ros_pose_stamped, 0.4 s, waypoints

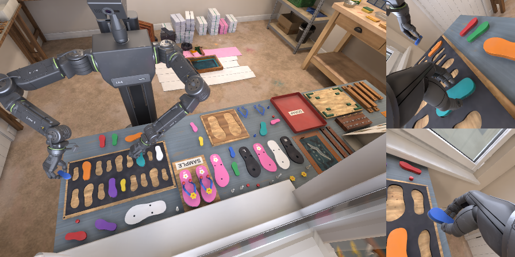R 482 -388 842, 10 -1 -99, 72 -69 8, 17, tips 13 24 104, 20 53 106, 6 53 105, -8 34 52, -17 33 47. L 436 -47 776, 3 0 -100, -2 100 0, 35, tips 13 -15 105, 20 -61 105, 5 -62 105, -8 -35 52, -18 -33 47. Base. Camera 957 53 1678, -55 21 -81, 29 96 5
right_pose: {position: {x: 0.4824, y: -0.3884, z: 0.8415}, orientation: {x: 0.918, y: 0.393, z: 0.045, w: 0.025}}
right_gripper: {position: 0.0167}
right_thumb: {thumb_x: 0.0128, thumb_y: 0.0239, thumb_z: 0.1043}
right_index: {index_x: 0.0201, index_y: 0.0535, index_z: 0.1058}
right_middle: {middle_x: 0.0057, middle_y: 0.0528, middle_z: 0.1055}
right_ring: {ring_x: -0.0081, ring_y: 0.0338, ring_z: 0.0520}
right_little: {little_x: -0.0175, little_y: 0.0333, little_z: 0.0469}
left_pose: {position: {x: 0.4361, y: -0.0473, z: 0.7758}, orientation: {x: -0.008, y: 1.000, z: 0.002, w: 0.015}}
left_gripper: {position: 0.0345}
left_thumb: {thumb_x: 0.0133, thumb_y: -0.0148, thumb_z: 0.1049}
left_index: {index_x: 0.0201, index_y: -0.0614, index_z: 0.1054}
left_middle: {middle_x: 0.0053, middle_y: -0.0625, middle_z: 0.1055}
left_ring: {ring_x: -0.0084, ring_y: -0.0345, ring_z: 0.0516}
left_little: {little_x: -0.0176, little_y: -0.0329, little_z: 0.0471}
base: {forward: 0.0000, left: 0.0000, turn_left: 0.000}

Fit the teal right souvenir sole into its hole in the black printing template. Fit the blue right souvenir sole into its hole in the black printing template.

right_pose: {position: {x: 0.4822, y: -0.3894, z: 0.8425}, orientation: {x: 0.923, y: 0.381, z: 0.044, w: 0.025}}
right_gripper: {position: 0.0017}
right_thumb: {thumb_x: 0.0134, thumb_y: 0.0281, thumb_z: 0.1038}
right_index: {index_x: 0.0199, index_y: 0.0518, index_z: 0.1054}
right_middle: {middle_x: 0.0056, middle_y: 0.0513, middle_z: 0.1048}
right_ring: {ring_x: -0.0081, ring_y: 0.0339, ring_z: 0.0523}
right_little: {little_x: -0.0176, little_y: 0.0334, little_z: 0.0473}
left_pose: {position: {x: 0.4062, y: -0.0042, z: 0.8404}, orientation: {x: 0.161, y: 0.987, z: 0.004, w: 0.010}}
left_gripper: {position: 0.0319}
left_thumb: {thumb_x: 0.0132, thumb_y: -0.0163, thumb_z: 0.1050}
left_index: {index_x: 0.0201, index_y: -0.0617, index_z: 0.1055}
left_middle: {middle_x: 0.0053, middle_y: -0.0610, middle_z: 0.1055}
left_ring: {ring_x: -0.0083, ring_y: -0.0344, ring_z: 0.0546}
left_little: {little_x: -0.0178, little_y: -0.0329, little_z: 0.0487}
base: {forward: -0.0001, left: -0.0002, turn_left: 0.000}
